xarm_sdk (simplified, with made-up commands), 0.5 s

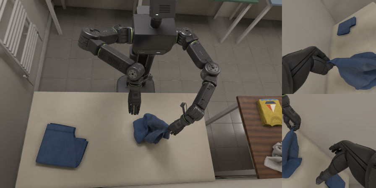R 550 -144 504, 0 0 -100, 100 0 0, 81, tips 13 -10 103, 18 89 104, 3 90 105, -11 90 102, -24 88 86. L 654 72 358, 0 0 -100, -50 87 0, 0, tips 15 -41 101, 14 -53 106, 4 -43 103, -10 -42 102, -23 -44 92. Base. Camera 902 -261 1445, -40 14 -91, 7 99 12
right.set_servo_cartesian([550.5, -144.4, 503.8, -179.8, 0.0, 90.0])
right.set_gripper_position(850)
right.move_thumb(12.5, -10.3, 103.3)
right.move_index(17.8, 89.0, 104.3)
right.move_middle(3.3, 89.6, 105.3)
right.move_ring(-10.5, 89.9, 102.2)
right.move_little(-23.7, 87.8, 85.8)
left.set_servo_cartesian([654.2, 72.4, 358.3, 179.9, 0.0, -150.1])
left.set_gripper_position(0)
left.move_thumb(15.5, -41.2, 100.9)
left.move_index(13.7, -53.2, 105.9)
left.move_middle(3.9, -42.6, 103.4)
left.move_ring(-10.3, -42.4, 102.3)
left.move_little(-23.5, -44.1, 92.1)
base.move(0.0, 0.0, 0.0)

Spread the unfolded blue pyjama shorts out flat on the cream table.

right.set_servo_cartesian([550.6, -144.9, 558.5, -179.9, 0.0, 90.0])
left.set_servo_cartesian([653.6, 72.2, 413.0, 179.9, 0.0, -150.0])
left.move_thumb(16.7, -61.7, 88.7)
left.move_index(17.0, -31.2, 96.8)
left.move_middle(4.3, -37.3, 100.7)
left.move_ring(-10.3, -43.0, 102.3)
left.move_little(-23.3, -44.9, 92.2)
base.move(0.0, -0.1, 0.0)
